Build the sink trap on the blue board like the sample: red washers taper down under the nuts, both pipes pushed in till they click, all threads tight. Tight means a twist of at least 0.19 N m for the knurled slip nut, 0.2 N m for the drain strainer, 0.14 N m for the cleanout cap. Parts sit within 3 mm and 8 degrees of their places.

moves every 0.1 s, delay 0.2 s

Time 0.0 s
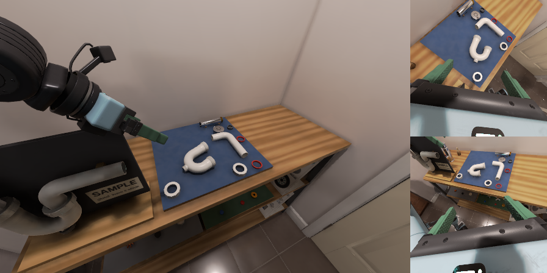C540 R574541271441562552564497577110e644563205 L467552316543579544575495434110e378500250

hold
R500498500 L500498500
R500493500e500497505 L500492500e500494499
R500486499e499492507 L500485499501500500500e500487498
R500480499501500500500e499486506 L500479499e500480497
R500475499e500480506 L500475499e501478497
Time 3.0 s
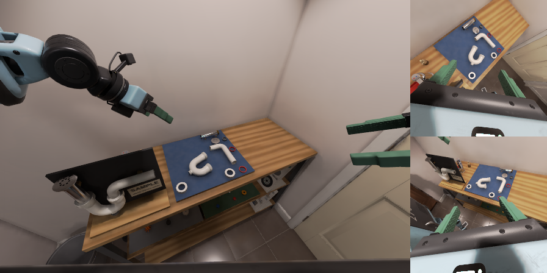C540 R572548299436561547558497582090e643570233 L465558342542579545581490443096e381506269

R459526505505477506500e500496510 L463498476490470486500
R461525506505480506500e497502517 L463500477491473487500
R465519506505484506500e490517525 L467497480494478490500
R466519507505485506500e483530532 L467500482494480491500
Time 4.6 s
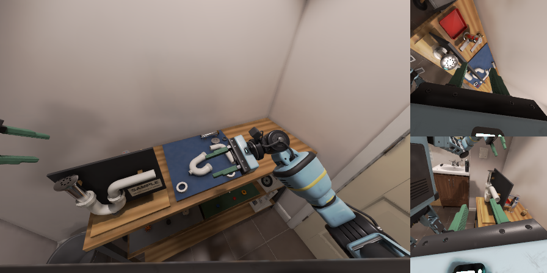C540 R501588315406519471466466588050e597609273 L392564312519576562530435570050e355570225

R490503504501498503500 L487504499499494497500
hold
R501500500500500500500
L500500500
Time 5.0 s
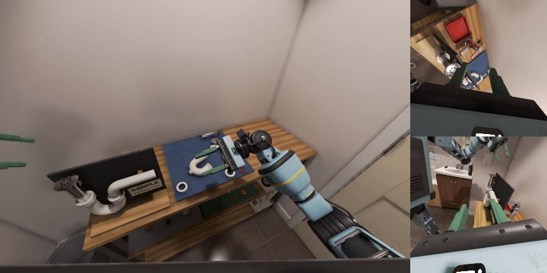C540 R495590317407514465463461584050e588610277 L384566312517575563517434574050e357578223

hold
B500499501
B501496503
B502493504
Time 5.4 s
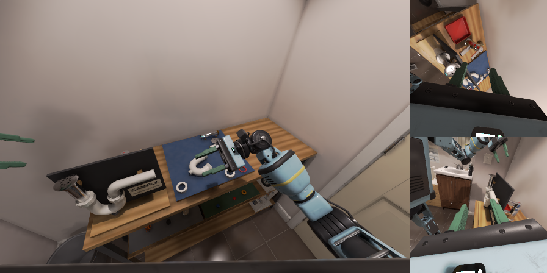C540 R495590317407514465463461584050e587610277 L384566312517576563517435574050e357578223

B503490506
B504487508
B505485509
B505483511
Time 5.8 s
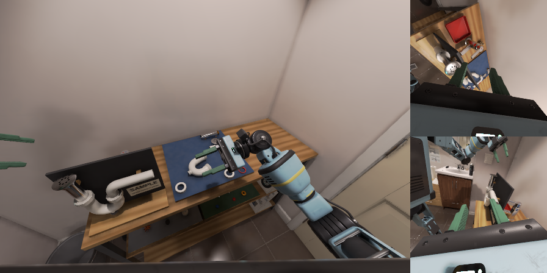C540 R495590317407514465463461584050e587610277 L384566312517576563517435574050e356578223

B505481512
B506478514
B507476515
B508473517
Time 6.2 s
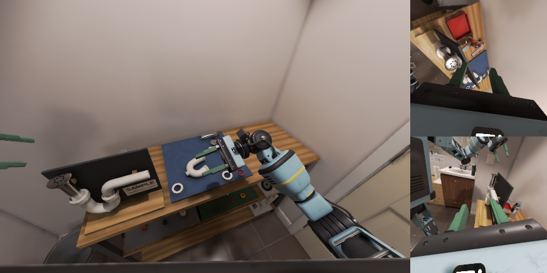C540 R495590317407514465463461584050e587610277 L384566312517576563517434574050e356578223

B509472518
B510470519
B510468520
B510466521
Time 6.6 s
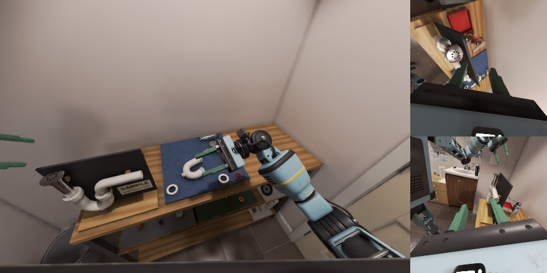C540 R495590317407514465463461584050e586610276 L384566312517576563517434574050e355578224

B510465522
B511464523
B512463524
L500500501 B512462524
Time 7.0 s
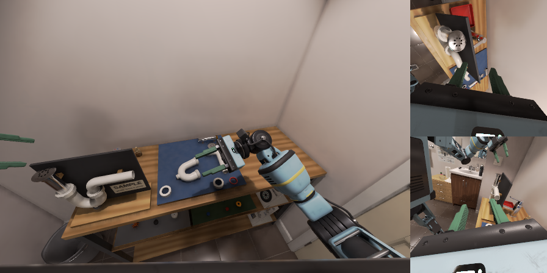C540 R495590317407514465463461584050e586610276 L384566312517575563517434574050e355578224

B512462525
B512461525
B512461525
B512461525
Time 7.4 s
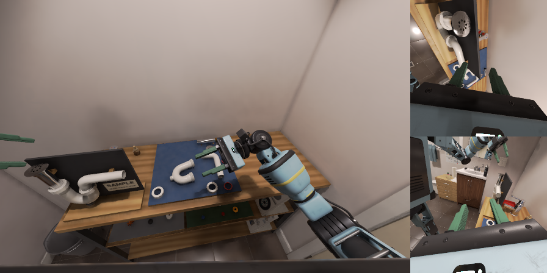C540 R495590317407514465463461584050e586610276 L384566312517576563517434574050e355578224

B512460525
B512460525
B512461525
B512462524
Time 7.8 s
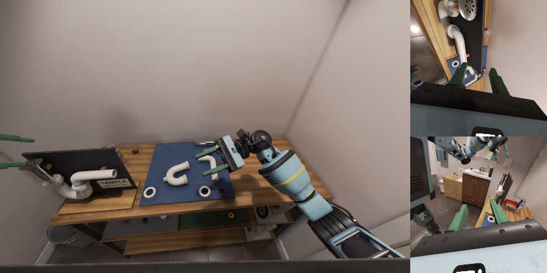C540 R495590317407514465463461584050e586610276 L384566312517576563517434574050e355578224

B511463524
B511463523
B511464523
B511466522
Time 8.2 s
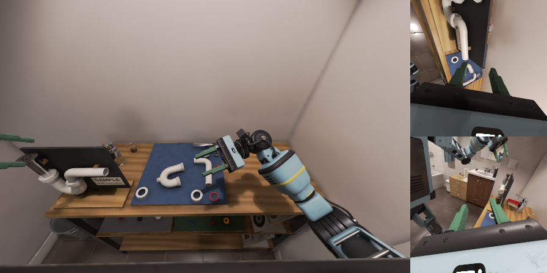C540 R495590317407514465463461584050e586610276 L384566312517576563517434574050e355578224

B510468521
B509469520
B509470518
B508472517
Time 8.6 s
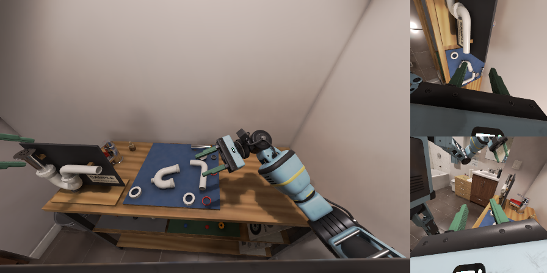C540 R495590317407514465463461584050e586610276 L384566312516576563517434574050e355578223

B508475516
B507477515
B506479513
B505481512
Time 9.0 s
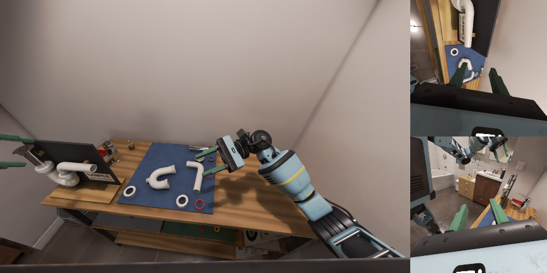C540 R495590317407514465463461584050e586610276 L384566312516576563517434574050e355578223

B505484510
B504486509
B503489507
B503492505
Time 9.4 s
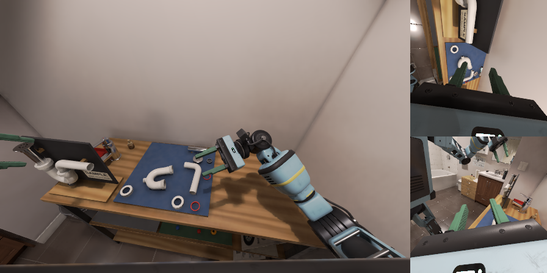C540 R495590317407514465463461584050e586610277 L384566312516576563517434574050e356578223

B502495504
B501497502
hold
hold
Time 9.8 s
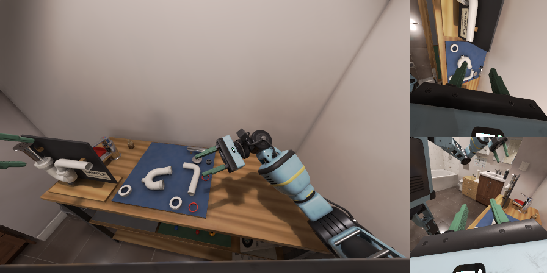C540 R495590317407514465463461584050e587610277 L384566312516576563517435574050e357578223

hold
L503503500498494494500
L507506500496488488500
L511510501494483483500
L515514502492478480500
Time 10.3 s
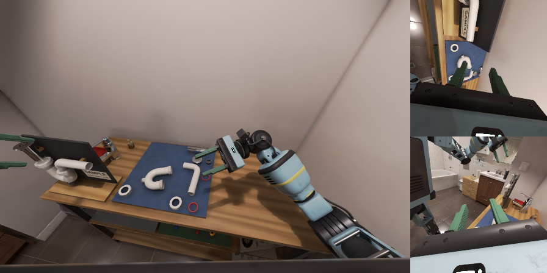C540 R495590317407514465463461584050e587610277 L384567312517576563512435575050e357578223

L521520502490474476500
L526524503489471473500
L532528505488469472500
L535530506487468472500
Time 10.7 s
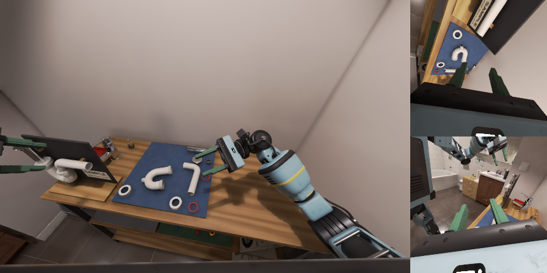C540 R495590317407514465463461584050e587610277 L391573312520578560469447579050e357579223

L538531507486468473500e495487506
L538530508486470475500
L531524507489477480500
L521516506493484487500e494476509
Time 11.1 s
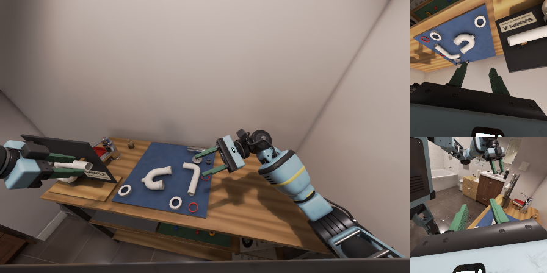C540 R495590317407514465463461584050e587610277 L406586315525580555420484558050e357577225

L517512505495488490500e494469509
L515511504495489491500e497483510
L515511505495490491500e504515514
L519512507494488490500e511539520
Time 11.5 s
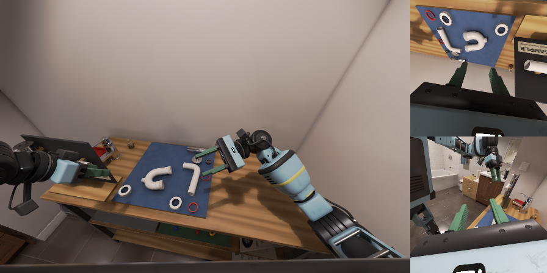C540 R495590317407514465463461584050e587610277 L415594317527581552407508536050e354565230

L528521510491481486500e521554529
L537526514488476482500
L543529516486473481500
L545528518485472481500
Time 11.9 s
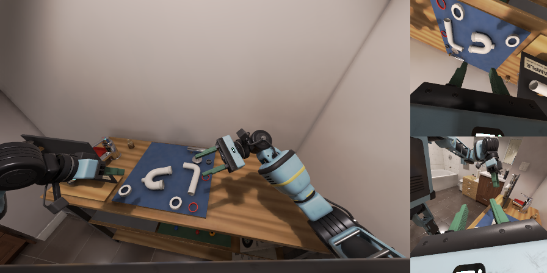C540 R495590317407514465463461584050e588610277 L425602320530581550405528511050e359579239

L545528519485471481500
L545528520485471481500
L544526522485472482500
L544525523485473483500
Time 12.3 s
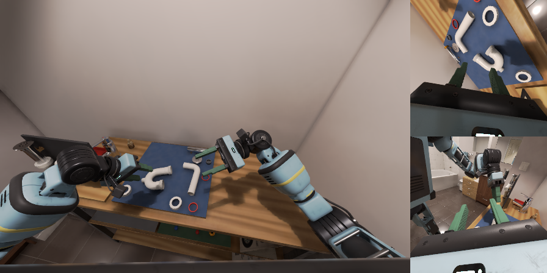C540 R495590317407514465463461584050e587610277 L444615328534583545422551464050e377602253

L545524525485473483500
L544523527484473484500
L544521528484473485500
L543519530485473485500
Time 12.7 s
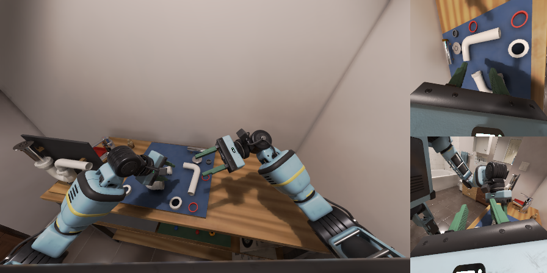C540 R495590317407514465463461584050e587610277 L464626338537583540459554426050e400615263

L542517532484473485500
L541515534484474486500
L540513534485475487500
L536511533486477489500
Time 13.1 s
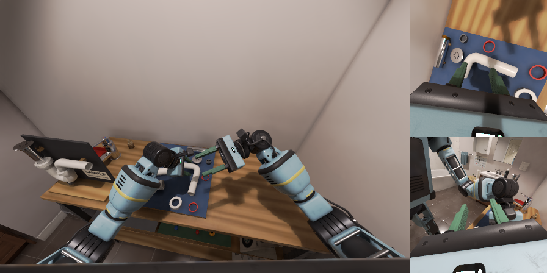C540 R495590317407514465463461584050e587610277 L483635351541584535504537407050e424619271

L531508530488479490500e535481520
L526506527490482491500e528480519
L520505523491485493500
L516504518493489495500
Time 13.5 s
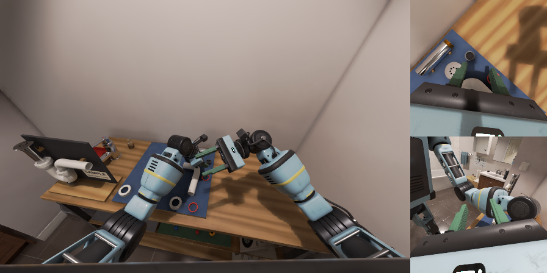C540 R495590317407514465463461584050e587610277 L500640364544584531540513409050e444613279

L508501511497493497500
L501501504
hold
L498500501500500500500
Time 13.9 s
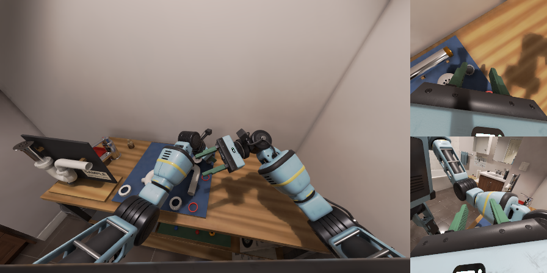C540 R495590317407514465463461584050e587610277 L508641371545584530556500417050e453605285

hold
L500500500
hold
hold
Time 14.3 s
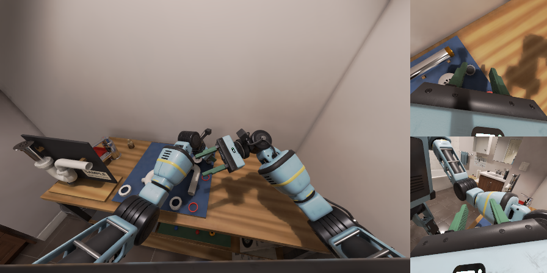C540 R495590317407514465463461584050e587610277 L507641372545584530556500417050e453605285

hold
L495508503500499500500
L491517505
L491521505500499500500
L494520505500499500500
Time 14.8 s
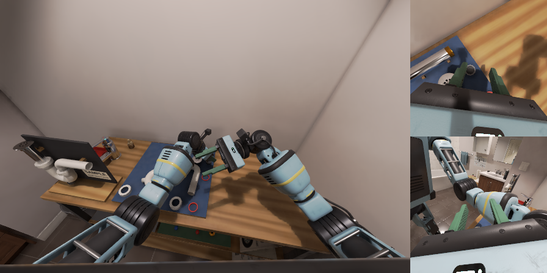C540 R495590317407514465463461584050e587610277 L507642372545584530556500417050e453605285

L498518505
L502515504
L503513502
L502510501
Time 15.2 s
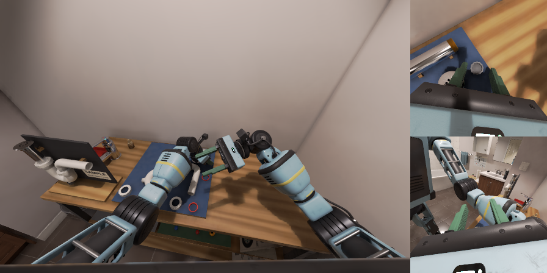C540 R495590317407514465463461584050e587610277 L504651374544584531557500418050e452605285

L501505501
hold
hold
L501501500500500500494
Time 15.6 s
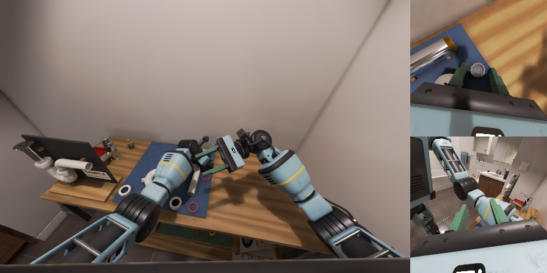C540 R495590317407514465463461584050e587610277 L505655375544584531558500418050e454604286

hold
L501501500500500500494
hold
L501501500500500500494
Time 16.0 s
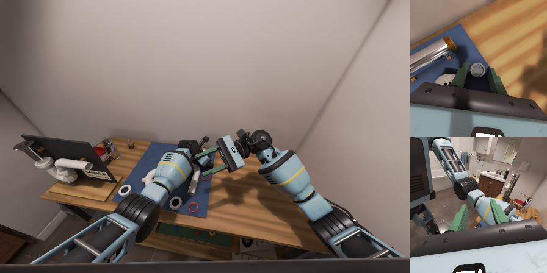C540 R495590317407514465463461584050e587610277 L505655375544584531558500418045e454604286

hold
L500501500500500500494
hold
hold
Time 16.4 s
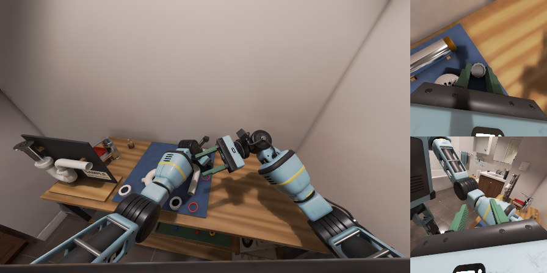C540 R495590317407514465463461584050e587610277 L505655375544584531558500418033e454604286

hold
L500490500500500500494
R500500500499500500500 L500479500501501500500
R500499501494501498500 L499473499505508501500
R500499502487501495500 L497475496509516502500
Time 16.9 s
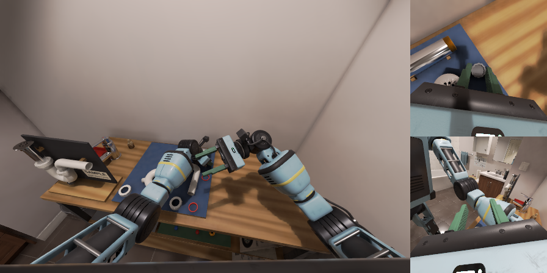C540 R495590317407514465463461584050e587610277 L505654375544584531557500418031e453604286

R500499504480502492500 L495479493514525504500
R501499506474503489500 L494484490519532505500e475510496
R501499507471503488500 L492486487523535505500e470512493
R501499508471503488500 L491487484525536504500
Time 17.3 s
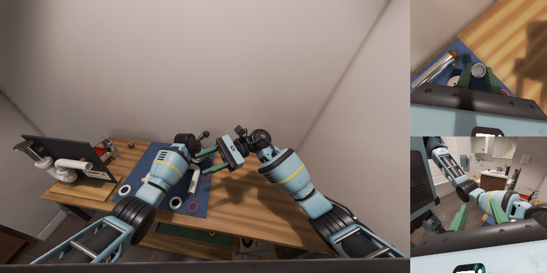C540 R495590318408514465462479590050e588609279 L504643373549582531537513408031e449606285

R501499509471503488500 L490487482526535504500
R501501509471503488500 L490489481526534505500
R502501509471503488500 L490488479528533505500
R502502509471503488500 L489487477529532504500
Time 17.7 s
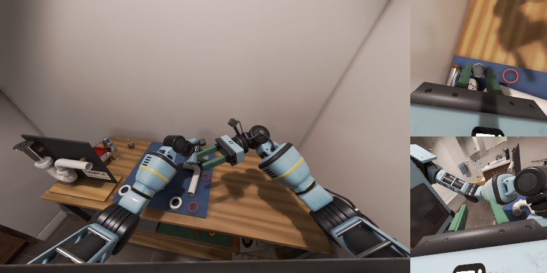C540 R495589321408514463467527591050e589604282 L500637367560574531486548413031e436612281

R502504510472503488500 L489487476530531504500
R502506509472502487500 L490485475531530504500
R503506509471502487500 L491484473532529504500
R503508509471503487500 L491482472533527504500
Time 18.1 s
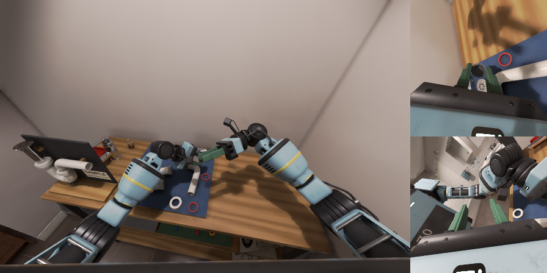C540 R496590325409514461478563574050e589601285 L496632359569566530452572450031e422616275

R502511508472503486500 L493480471534526504500
R503513506472503486500 L494479470535526504500
R503514505473503487500 L496478471534524503500
R503516505475503488500 L498477472532521503500
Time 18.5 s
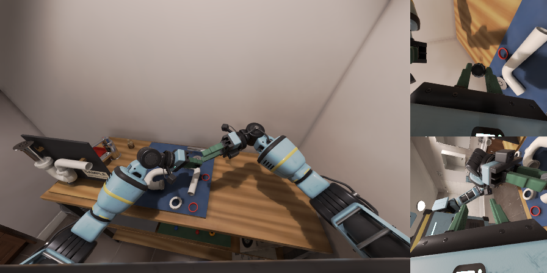C540 R498594329410514459498594535050e589597288 L492623345579555529439576521031e409617267

R503516504478502489500 L499477475530518502500
R503514502481502491500 L500479478526515502500
R502513501484501492500 L501482482522512502500
R502511501488501494500 L502485486517509501500
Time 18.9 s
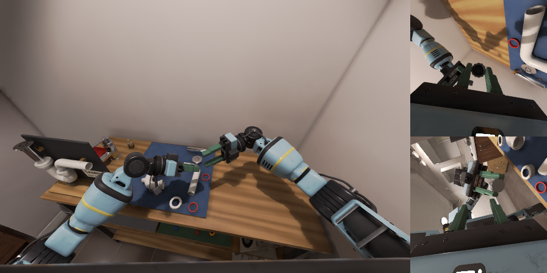C540 R499601331411513457516599497050e589596289 L490613333585545526451551571031e399616261

R501506501493501496500 L501492492509505500500
R500503500 L500498497
hold
L500500500500500500500
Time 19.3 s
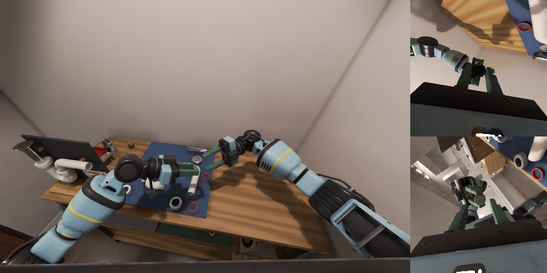C540 R500605332411513456525595479050e588596289 L491607327588540525462530587031e396615259

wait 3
R493501494
R485502488
R482502487
R484502489
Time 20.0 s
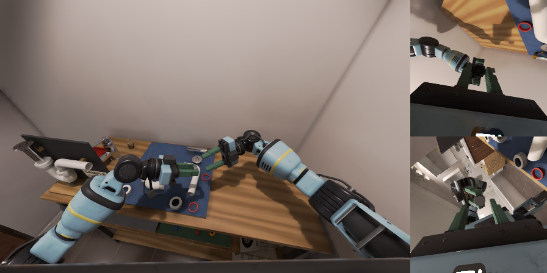C540 R499605331411514457525594479050e588596289 L491607327588540525462530587031e396615259

R487503492
R490502495
R494500498
hold
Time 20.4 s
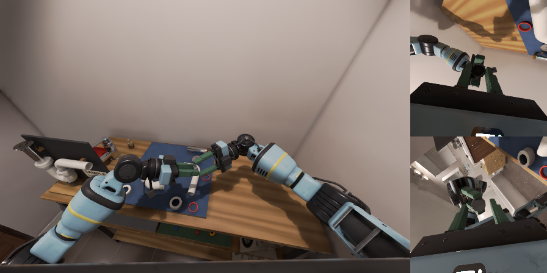C540 R492607326411514456525594479050e587599288 L491607327588540525462530587031e396615259

hold
R500500500
R500500500500500500460
R500500500500500500460
R500500500500500500460
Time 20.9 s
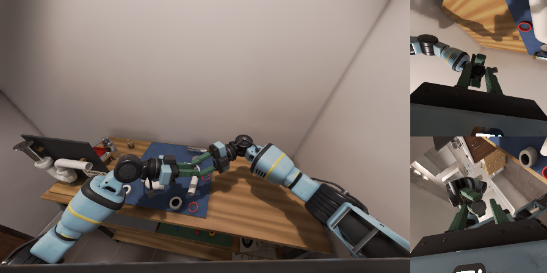C540 R490607325411514456525594479050e586599288 L491607327588540525462530587031e396615259

R500500500500500500466
hold
hold
L500501500500500500527
hold
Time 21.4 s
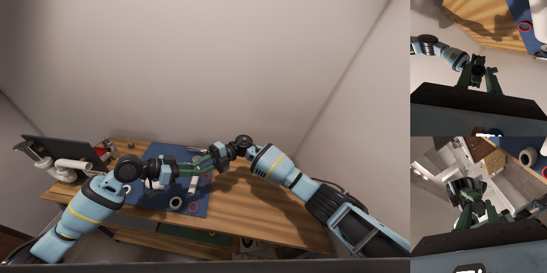C540 R490607325411514456525594479031e586599288 L491607327588540525462530587031e396615259

hold
hold
hold
hold
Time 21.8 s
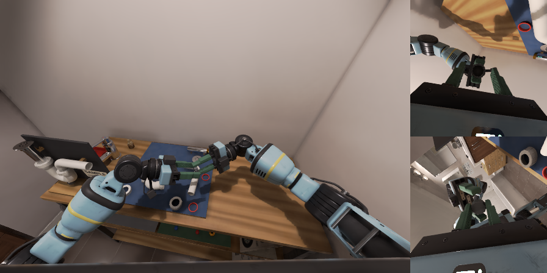C540 R490607325411514456525594479031e586599288 L491607327588540525462530587058e396615259

L495497499
L486493496
L477491494497499500500
L473491493492497501500
L474495498483493502500
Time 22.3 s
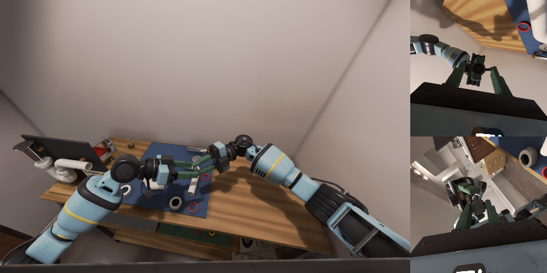C540 R490607325411514456525594479031e586599288 L488606326588540525462530587058e393614258

L481503503473488502500
L486509509467484503500
L487513512465481504500
L487516515465479505500
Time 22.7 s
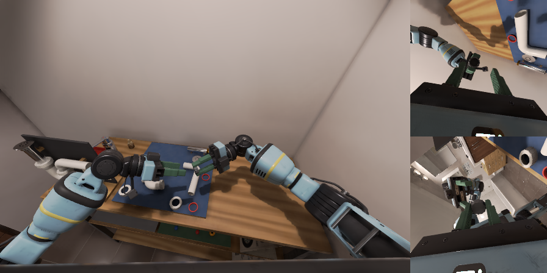C540 R490607325411514456525594479031e586599288 L478604325585548524452549573058e387609258

L487518516466478505500
L488519517468477505500
L488521519470475506500
L487522520470473507500
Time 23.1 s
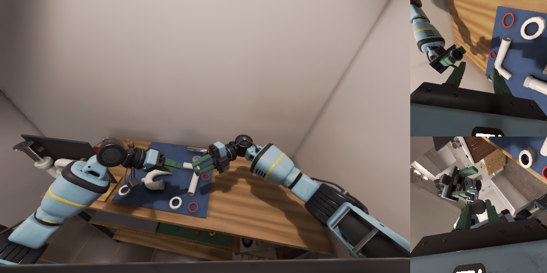C540 R490607325411514456525594479031e586599288 L472611331574565519433571522058e388606265

L485522520472472507500
L484523521473471507500
L483524521475469508500
L482524520476468509500
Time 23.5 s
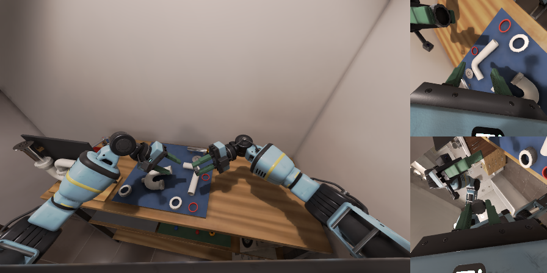C540 R490607325411514456525594479031e586599288 L467619338562577515429563470058e393604272

L481524519478468509500
L479523519480468510500
L478521517482468510500
L479518514486470509500
